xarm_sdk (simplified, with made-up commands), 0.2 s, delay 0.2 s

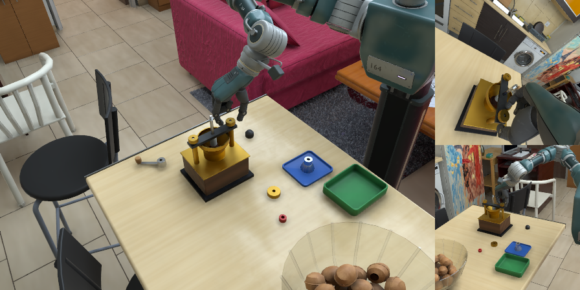R 512 -176 172, 0 0 -100, 91 -41 0, 21, tips 15 22 124, 15 72 125, 6 44 74, -10 40 65, -22 40 58. Camera 1013 424 796, -45 -59 -67, -76 65 -7
arm.set_servo_cartesian([511.7, -175.7, 172.2, -179.8, 0.2, 65.7])
arm.set_gripper_position(185)
arm.move_thumb(15.3, 21.9, 124.2)
arm.move_index(14.7, 72.0, 125.1)
arm.move_middle(6.4, 43.6, 74.1)
arm.move_ring(-10.0, 40.5, 65.4)
arm.move_little(-21.8, 39.5, 58.0)

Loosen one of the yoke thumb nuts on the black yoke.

arm.set_servo_cartesian([511.4, -175.0, 171.7, -180.2, 0.5, 14.6])
arm.set_gripper_position(111)
arm.move_thumb(15.3, 28.0, 123.7)
arm.move_index(15.2, 64.6, 125.0)
arm.move_middle(6.3, 43.9, 74.5)
arm.move_ring(-10.0, 40.5, 66.8)
arm.move_little(-21.3, 38.7, 60.1)
